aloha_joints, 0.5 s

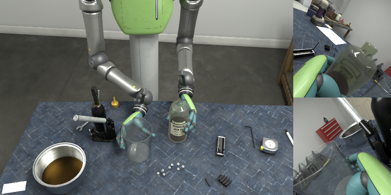R joints 10 3 -46 82 -66 -65 164, 574 -31 58, 90 31 -32, 33 -94 1, 96, tips 15 -32 111, 21 106 124, 4 99 125, -12 97 122, -27 98 106. L joints -16 -1 -5 112 0 -22 75, 508 138 98, 68 -65 -34, -69 -73 1, 76, tips 15 -5 124, 21 -103 125, 4 -88 125, -13 -92 121, -28 -93 108. Camera 1311 42 1006, -73 -2 -69, -1 100 -2
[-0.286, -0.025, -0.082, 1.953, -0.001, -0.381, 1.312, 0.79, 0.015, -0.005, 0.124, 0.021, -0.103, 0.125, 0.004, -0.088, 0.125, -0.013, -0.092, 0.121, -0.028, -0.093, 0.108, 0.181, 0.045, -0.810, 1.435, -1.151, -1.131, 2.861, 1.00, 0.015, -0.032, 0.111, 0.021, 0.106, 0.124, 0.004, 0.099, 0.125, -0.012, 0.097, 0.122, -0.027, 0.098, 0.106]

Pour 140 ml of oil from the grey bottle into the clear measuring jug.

[-0.285, -0.026, -0.082, 1.952, -0.003, -0.380, 1.311, 0.63, 0.015, -0.021, 0.124, 0.021, -0.098, 0.126, 0.004, -0.086, 0.125, -0.013, -0.090, 0.122, -0.028, -0.094, 0.107, 0.182, 0.045, -0.810, 1.434, -1.151, -1.131, 2.861, 1.00, 0.015, -0.026, 0.115, 0.021, 0.101, 0.126, 0.004, 0.099, 0.126, -0.013, 0.097, 0.122, -0.027, 0.098, 0.106]
